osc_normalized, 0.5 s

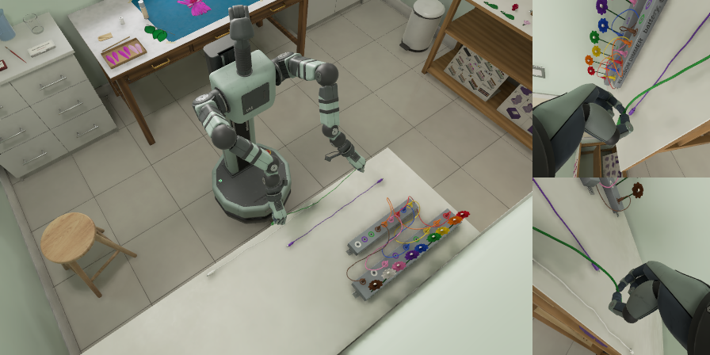R 585 -216 105, 4 -31 -95, 100 -7 7, 0, tips 15 29 91, 16 44 92, 6 37 55, -8 36 49. L 589 242 99, 5 33 -94, -98 -15 -10, 0, tips 14 -31 90, 16 -45 92, 5 -37 55, -9 -35 49. Base. Camera 1102 -589 1570, -43 27 -86, 58 82 -3

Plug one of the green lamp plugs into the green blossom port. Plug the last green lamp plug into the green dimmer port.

[-0.134, 0.248, 0.242, 0.527, -0.096, -0.078, 0.99, 0.000, 0.000, 0.000, 0.000, 0.000, 0.000, 0.000, 0.000, 0.000, 0.000, 0.000, 0.000, -0.091, 0.038, 0.245, -0.508, -0.199, 0.155, 1.00, 0.000, 0.000, 0.000, 0.000, 0.000, 0.000, 0.000, 0.000, 0.000, 0.000, 0.000, 0.000, 0.000, 0.000, 0.000]
